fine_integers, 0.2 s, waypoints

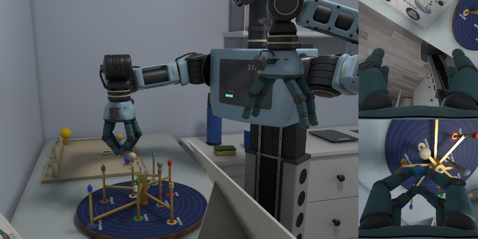R 484 -140 176, -1 0 -100, -55 84 0, 16, tips 19 -16 131, 19 16 131, -19 6 130, -19 -5 130. L 371 262 307, 0 0 -100, 0 -100 0, 112, tips 19 66 131, 19 -66 131, -19 -66 131, -19 66 131. Base. Camera 1007 615 448, -69 -70 -21, -71 70 0
48355,-14045,17578,8946,-29982,-6,1579,1863,-1562,13054,1857,1637,13063,-1857,563,13032,-1857,-532,13046,37149,26248,30678,-31388,-1,20,11170,1857,6610,13104,1857,-6606,13105,-1857,-6606,13105,-1857,6614,13102,0,0,0

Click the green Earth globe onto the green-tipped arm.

51210,-6315,17509,10543,-29568,-68,125,1864,-645,12710,1857,-5,12418,-1857,-766,12326,-1857,902,12294,37148,26304,30659,-31405,-4,36,11170,1857,6610,13104,1857,-6606,13105,-1857,-6606,13105,-1857,6614,13102,-6,6,-1
